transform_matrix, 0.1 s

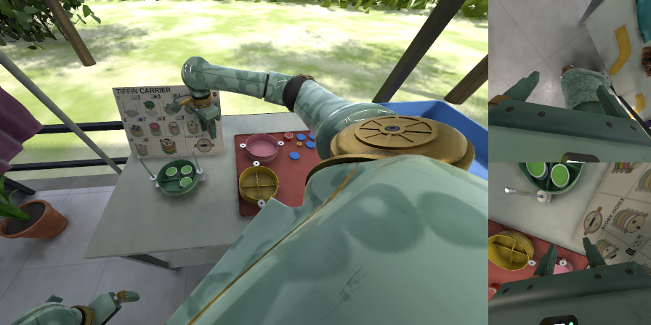R 521 -334 973, 1 1 -100, 99 -13 1, 50. L 343 218 769, 0 0 -100, 0 -100 0, 110. Base. Head -50 52. Camera 109 -58 1384, 40 -47 -78, -76 -65 0
right matrix: 0.132 0.991 0.010 0.521 0.991 -0.132 0.006 -0.334 0.007 0.009 -1.000 0.973; gripper: 0.050
left matrix: 1.000 0.000 -0.001 0.343 0.000 -1.000 0.000 0.218 -0.001 0.000 -1.000 0.769; gripper: 0.110
base: 0.000 0.000 0.000
head: -0.866 0.899

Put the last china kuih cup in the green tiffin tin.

right matrix: 0.133 0.991 0.003 0.499 0.991 -0.133 -0.001 -0.384 0.000 0.003 -1.000 0.976; gripper: 0.054
left matrix: 1.000 0.000 0.000 0.343 0.000 -1.000 0.000 0.218 0.000 0.000 -1.000 0.769
